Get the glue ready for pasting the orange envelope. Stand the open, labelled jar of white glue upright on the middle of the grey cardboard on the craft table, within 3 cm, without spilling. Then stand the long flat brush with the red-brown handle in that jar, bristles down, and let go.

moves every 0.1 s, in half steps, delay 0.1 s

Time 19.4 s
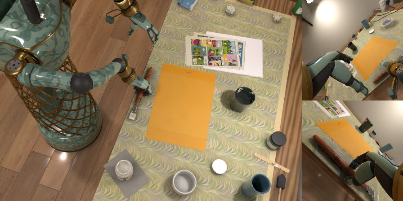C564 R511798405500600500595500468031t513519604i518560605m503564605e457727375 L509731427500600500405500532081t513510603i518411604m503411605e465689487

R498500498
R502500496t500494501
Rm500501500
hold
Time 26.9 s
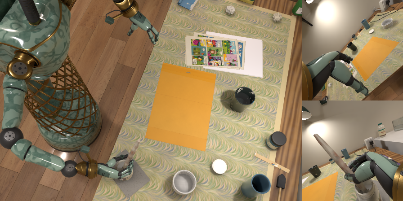C564 R498766319571533562567495426013t514525605i518551605m504550605e403743332 L509731426500600500405500532081t513510603i518411604m503411605e465690487

R499498508
R499498506
hold
hold
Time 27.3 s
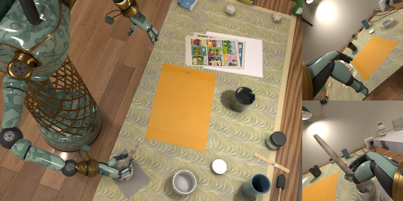C564 R499766320571533562567495426013t514525605i518551605m504550605e403742332 L509731426500600500405500532081t513510603i518411604m503411605e465690487

R500498504t500508498i500497499m500496498
R501498506t500503499i500499499m500498499
R501498506t500499500i500501500m500501500
R498498502t500498500i500502500m500502500
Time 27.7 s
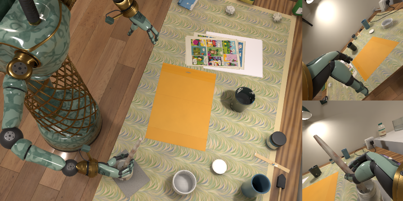C564 R499766320571533562567495426014t514524605i518552605m504551605e403742332 L509731426500600500405500532081t513510603i518411604m503411605e465690487

R483490490t500497500i500503500m500503500
R465480476t500496500i500504500m500504500
R454472467t500490500i500511500m500513500
R449468461t500483500i500519501m500519501
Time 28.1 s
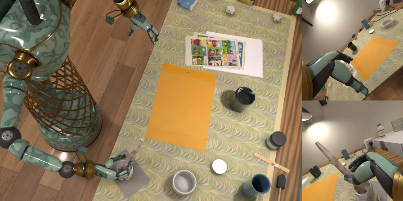C564 R494763316571533562567495426022t513520605i518556605m504555605e399740332 L509731426500600500405500532081t513510603i518411604m503411605e465690487

R447468460t499477500i500524501m500524501
R451470461t500478499i500524499m500524500
R462476470t500484498m500518499
R474484481i500508498
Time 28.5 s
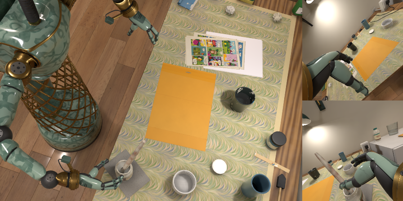C564 R484756307571533562567495426076t513495605i518584605m503583606e395738332 L509731426500600500405500532081t513510603i518411604m503411605e465690487

R485490494
R494496501
hold
hold
